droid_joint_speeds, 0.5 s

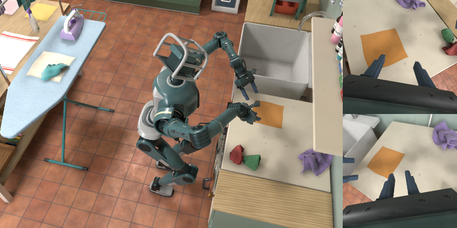R joints 141 35 -125 119 -93 34 53, 484 -45 1034, 59 45 -67, 60 -80 0, 26. L joints 92 63 -74 131 76 -65 38, 448 145 990, 58 -41 -70, -57 -82 0, 70. Torso joints 282. Base. Camera 288 -1217 2458, -14 60 -79, 97 23 0

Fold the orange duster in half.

[0.00, 0.00, 0.00, 0.00, 0.00, 0.00, -0.01, 0.76, 0.00, -0.01, 0.00, 0.00, 0.00, 0.00, 0.00, 0.36, 0.000, 0.010, 0.041, 0.001]
